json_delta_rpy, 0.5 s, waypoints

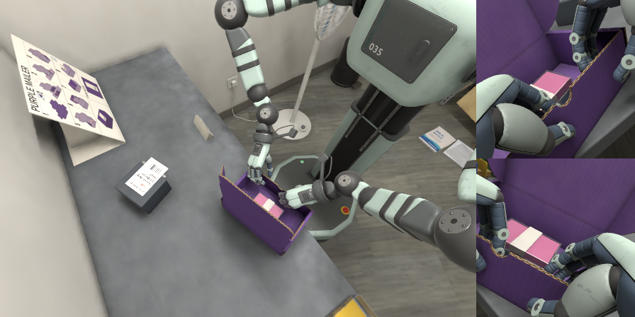R 403 -23 842, -5 50 -86, 95 29 11, 29, tips 13 18 104, 18 60 105, 4 60 105, -11 60 102. L 382 52 826, 4 -42 -90, -99 12 -10, 0, tips 14 -35 103, 17 -46 105, 2 -41 104, -9 -36 100. Base. Camera 651 198 1510, -27 -42 -86, -85 53 0

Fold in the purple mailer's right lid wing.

{"right": {"position": {"x": -14.4, "y": -4.0, "z": -0.1}, "rotation": {"roll": 0.0, "pitch": 0.1, "yaw": -5.8}, "grip": 0.35, "thumb": {"thumb_x": -0.1, "thumb_y": -0.1, "thumb_z": 0.0}, "index": {"index_x": 0.0, "index_y": 0.2, "index_z": -0.1}, "middle": {"middle_x": 0.0, "middle_y": 0.1, "middle_z": 0.0}, "ring": {"ring_x": 0.0, "ring_y": 0.1, "ring_z": 0.0}}, "left": {"position": {"x": 3.2, "y": 0.9, "z": -0.5}, "rotation": {"roll": 0.1, "pitch": 0.0, "yaw": -0.2}, "thumb": {"thumb_x": -2.0, "thumb_y": -35.2, "thumb_z": -24.1}, "index": {"index_x": -1.1, "index_y": 22.9, "index_z": -13.0}, "middle": {"middle_x": 2.3, "middle_y": 10.8, "middle_z": -6.8}, "ring": {"ring_x": -0.6, "ring_y": 1.0, "ring_z": -0.7}}, "base": {"forward": -0.1, "left": 0.0, "turn_left": 0.0}}
